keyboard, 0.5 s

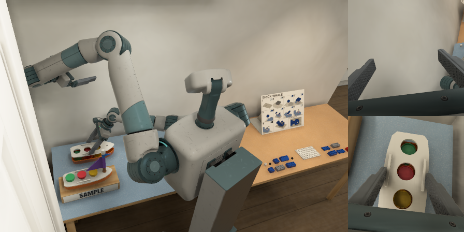R -358 1226 1155, -53 83 -20, -37 -1 93, 79. L -338 677 1121, 49 27 83, 72 41 -56, 128. Camera 1317, 7 63 77, 99 -11 0

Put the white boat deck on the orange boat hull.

R> d1 f12 x11
